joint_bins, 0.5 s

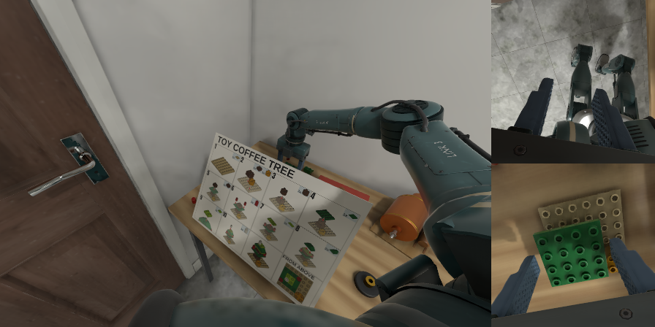R joints 88 44 -114 58 -78 68 -105, 563 -398 61, 0 -1 -100, -89 -45 0, 74. L joints 158 54 -109 105 -41 115 58, 289 256 509, 0 -1 -100, 4 -100 1, 42. Torso joints 377. Base. Camera 108 -32 554, 71 -28 -65, -37 -93 0

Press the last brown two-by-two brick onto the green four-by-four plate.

146 155 127 160 122 137 151 113 126 133 129 133 125 127 122 96 128 128 128 128
